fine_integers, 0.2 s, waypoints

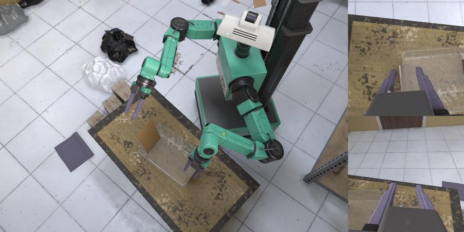R 583 193 596, 51 61 -60, 68 -71 -14, 40. L 354 462 483, 32 17 -93, 70 -70 11, 40. Camera 420 751 1618, -2 -45 -89, -99 12 -4
58347,19322,59587,-23244,-8396,-10625,3972,35440,46236,48327,-28109,-11921,-5683,3971

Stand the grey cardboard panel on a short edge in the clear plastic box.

58334,19324,59597,-23243,-8395,-10626,3972,35417,46237,48477,-28103,-11925,-5702,3971
